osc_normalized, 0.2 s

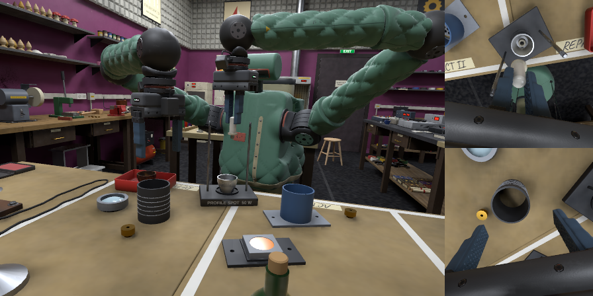R 830 61 159, 0 0 -100, -98 18 0, 88. L 650 153 222, 0 0 -100, -18 -98 0, 16. Base. Camera 1277 449 280, -87 -45 -19, -47 88 4

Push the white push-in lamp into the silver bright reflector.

[0.058, -0.023, -0.189, 0.000, 0.000, 0.000, -0.60, 0.004, -0.029, -0.291, 0.000, 0.000, 0.000, 1.00, 0.000, 0.000, 0.000]
